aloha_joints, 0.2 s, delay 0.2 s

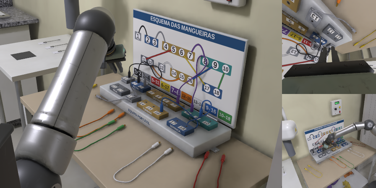R joints 19 49 30 68 -52 43 28, 798 -74 155, 52 -22 -82, 7 97 -22, 14. Torso joints 457. Base. Camera -427 -232 639, 90 5 -43, 6 -100 1
[0.324, 0.849, 0.529, 1.189, -0.906, 0.755, 0.494, 0.13, 0.457, 0.000, 0.000, 0.000]

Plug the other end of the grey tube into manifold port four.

[0.342, 1.044, 0.755, 1.029, -0.824, 0.899, -0.253, 0.13, 0.457, 0.000, 0.000, 0.000]
